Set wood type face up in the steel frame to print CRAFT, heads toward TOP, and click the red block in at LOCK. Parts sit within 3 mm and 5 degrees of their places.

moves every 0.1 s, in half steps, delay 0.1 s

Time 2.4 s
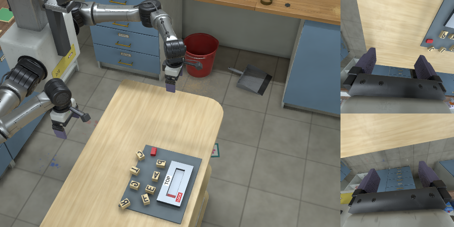C549 R402797504500600500469500405094e333774466 L500811575500600500469500405094e475777651

hold
B500500504
B500500515
B500500530
B500500544
B500500556
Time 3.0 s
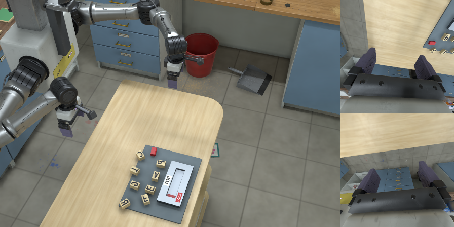C549 R408797507500600500475500403094e339774465 L502811583500600500475500403094e473777656

B500500565
B500500571
B500500574
B500500574
B500500570
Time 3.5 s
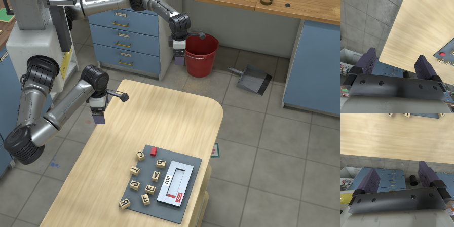C549 R434797523500600499500499400094e376773465 L506811620500600500500500400094e460777683

B500500563
B500500553
B500500541
B500500527
B500500512
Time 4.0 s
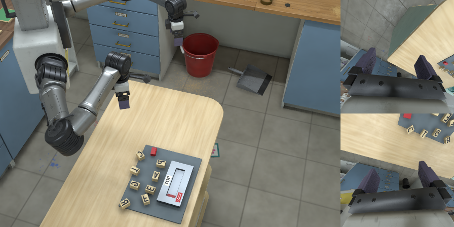C549 R450797540500600499520499402094e408773473 L502811650500600499520499402094e443777704

hold
hold
R500500500500502500460 B500500501
R502500499500508500460
R502500495500522500460
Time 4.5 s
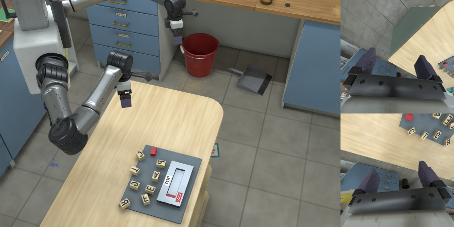C549 R451797541500600500520499402094e411774474 L502811652500600500521500402094e442777706

R504500490500538500500
R506504484500558500460
R508508479500574500466
R511522476500588500500
R511536476500596500500
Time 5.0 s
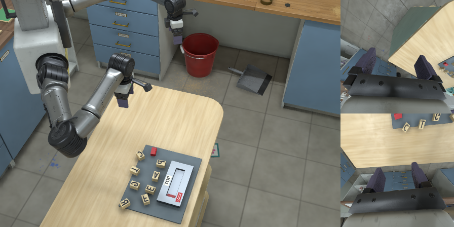C549 R453798538500600500471500404060e410776473 L502811652500600500521500402094e441777706

R511558474500598500500
R511578474500598500500
R511600474500598500500
R511616476500598500500
R511626476500598500500
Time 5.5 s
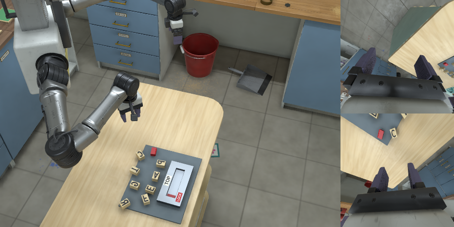C549 R456818531500600500407500463048e405788471 L502811652500600500521500402094e441777706

R511630474500598500500
R512626473500598500500
R512618473500598500500
R511600476499592498500
R510580478499584498500
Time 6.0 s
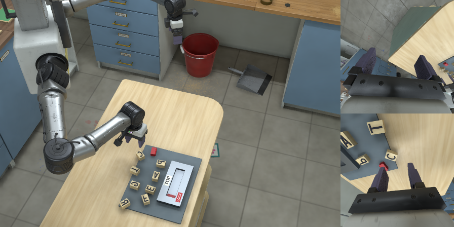C549 R459851524499600500413499550048e399795469 L502811652500600500521500402094e441777706

R507558482499566498500
R507540486500548500500e509492501
R503522492500530500500e509492501
R503510497499514498500e504494500
Re499500498
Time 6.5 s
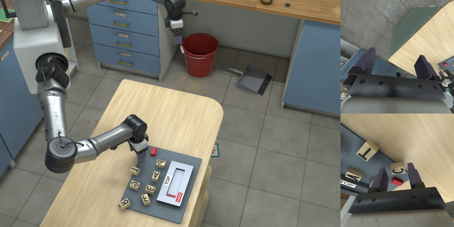C549 R461863520500600500445500584048e401794470 L502811652500600500521500402094e441777706

hold
R500498500500500500500
hold
R500502500
R500506500
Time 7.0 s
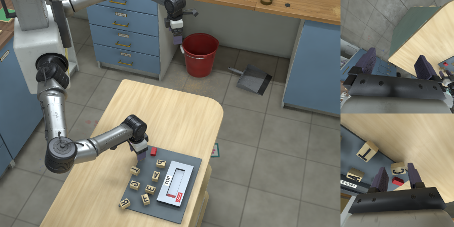C549 R461863520500600500446500584048e400794470 L502811652500600500521500402094e441777706

R501512502
R501516502
R500518500500500500492
R500516500
R500512500
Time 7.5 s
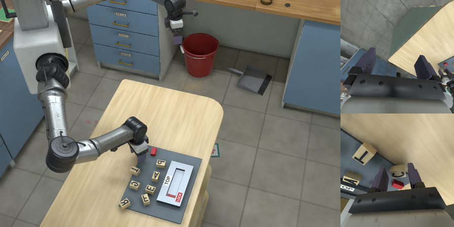C549 R461867520500600500446500584048e402794470 L502811652500600500521500402094e441777706

hold
hold
R500500500500502500460
hold
hold
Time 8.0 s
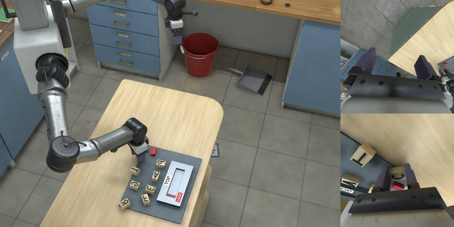C549 R461868520500600500447500585035e402793470 L502811652500600500521500402094e441777706

hold
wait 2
R509490496500494500500
R523476488500488500500
R549462472500478500500
R571460459500468500500
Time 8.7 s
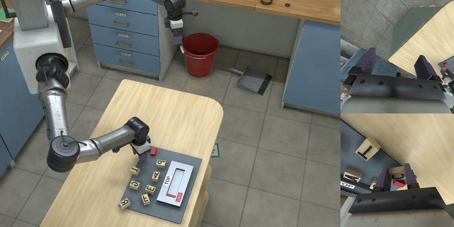C549 R464865519500600500442500581034e403793470 L502811652500600500521500402094e441777706

R587470450500460500500
R595486448500456500500
R596498446500456500500e560488522 Le500498500
R596500446499456498500
R591506448499458498500
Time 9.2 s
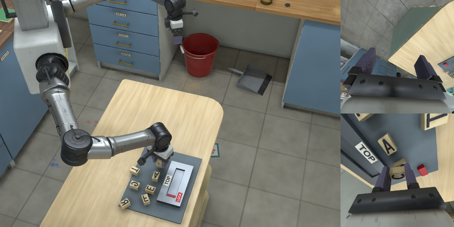C549 R488859505499600500416499554034e414789474 L502811652500600500521500402094e441777706

R584508453499460498500
R560510468499472498500
R533510481499484498500
R512508493
hold
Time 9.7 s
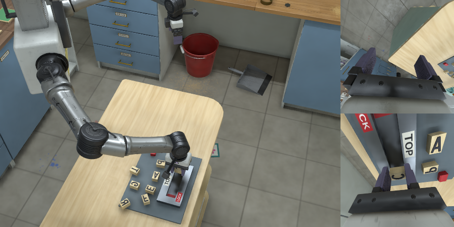C549 R504861497500600500405500531034e427789481 L502811652500600500521500402094e441777706

hold
hold
R500502500
R501506502
R501510502
R501512502
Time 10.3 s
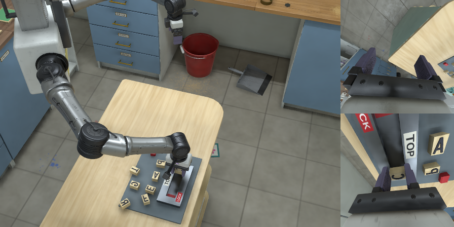C549 R504862497500600500405500531034e428789481 L502811652500600500521500402094e441777706

R501512502
R502512504
R502510504
R502508504
R502504504
